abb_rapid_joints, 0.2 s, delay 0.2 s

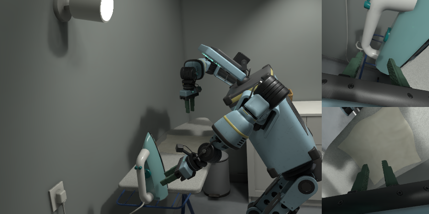R joints 152 19 -98 104 -61 89 -72, 419 -44 1084, 4 -5 -100, 45 89 -3, 30. L joints 57 129 -70 118 68 16 40, 386 602 976, 86 -1 -51, 4 -100 9, 56. Torso joints 387. Camera -11 1803 1552, 30 -93 -22, -95 -29 -9
T_ROB_R: MoveAbsJ [152.1,19.1,-98.0,103.6,-60.9,89.2,-72.2], vmax, fine, tool0;
T_ROB_R: g_MoveTo 30.2;
T_ROB_L: MoveAbsJ [56.8,128.7,-70.3,118.3,68.5,16.0,40.2], vmax, fine, tool0;
T_ROB_L: g_MoveTo 56.2;
Set_torso [387.0];

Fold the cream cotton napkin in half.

T_ROB_R: MoveAbsJ [152.9,22.4,-101.0,110.8,-62.0,86.8,-59.3], vmax, fine, tool0;
T_ROB_L: MoveAbsJ [54.0,133.0,-60.3,130.9,77.4,-1.6,48.8], vmax, fine, tool0;
